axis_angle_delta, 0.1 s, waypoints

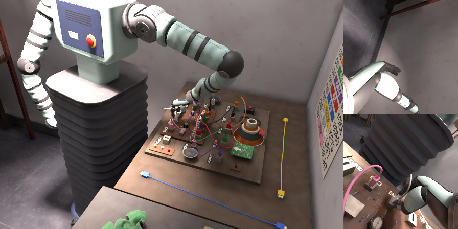R 159 -276 859, -7 8 -99, -19 98 9, 3, tips 11 27 103, 14 48 105, 6 37 53. L 51 303 780, 94 1 35, -27 -61 74, 81, tips 13 10 103, 18 -89 104, 3 -90 105. Base. Camera -763 -847 1613, 69 45 -56, 57 -82 4

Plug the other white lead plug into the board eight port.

right position: 0.0 0.0 -0.6; rotation: 0.50 0.60 0.62 0.3; gripper: 0.0; thumb: 0.4 2.4 -0.9; index: 0.4 -2.5 -1.3; middle: 0.0 0.0 0.1
left position: 0.1 -0.1 0.0; rotation: -0.29 0.94 0.19 0.3; thumb: 0.0 0.0 0.0; index: 0.0 0.0 0.0; middle: 0.0 0.0 0.0
base: 0.0 0.0 0.0
